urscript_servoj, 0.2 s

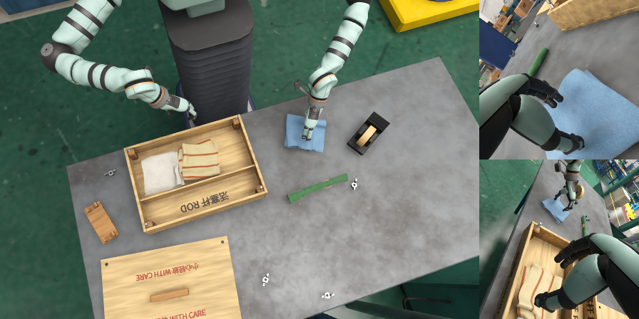R joints 45 66 -34 117 111 -84 11, 419 -200 1063, -3 -8 -100, 42 91 -9, 50, tips 13 8 105, 17 71 105, 4 70 105. L joints 58 58 -78 92 63 -39 47, 527 212 890, 0 0 -100, -89 45 0, 55, tips 12 -6 105, 17 -73 105, 3 -73 105. Torso joints 337. Base. Camera 932 -185 2091, -29 11 -95, 31 95 1
servoj([0.7819, 1.1496, -0.6011, 2.0352, 1.9431, -1.4721, 0.1952]) # right
rq_move(96) # right
set_thumb([0.013, 0.008, 0.105]) # right
set_index([0.017, 0.071, 0.105]) # right
set_middle([0.004, 0.070, 0.105]) # right
servoj([1.0171, 1.0102, -1.3675, 1.6011, 1.0984, -0.6853, 0.8130]) # left
rq_move(83) # left
set_thumb([0.012, -0.006, 0.105]) # left
set_index([0.017, -0.073, 0.105]) # left
set_middle([0.003, -0.073, 0.105]) # left
set_torso([0.337])
set_base([0.000, 0.000, 0.0000])

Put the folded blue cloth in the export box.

rq_move(95) # right
set_thumb([0.013, 0.007, 0.104]) # right
set_middle([0.003, 0.071, 0.105]) # right
servoj([0.9841, 0.9701, -1.3723, 1.5441, 1.0658, -0.6417, 0.7840]) # left
rq_move(81) # left
